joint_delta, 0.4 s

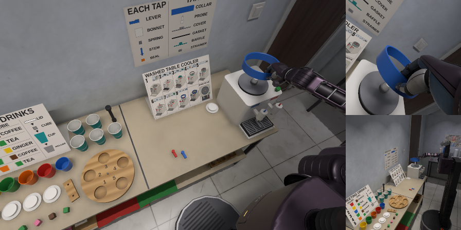R joints 111 106 -113 112 40 -51 56, 411 -537 368, 28 -18 -94, 79 -52 33, 2, tips 13 32 104, 19 47 105, 5 46 105, -9 36 47, -18 35 43. Torso joints 788. Base. Camera 230 212 988, 40 -35 -85, -63 -77 2

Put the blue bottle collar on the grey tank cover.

R510488369470369567631498t502515495i499492497m499492496r500499500l500500500 T502 B500500500
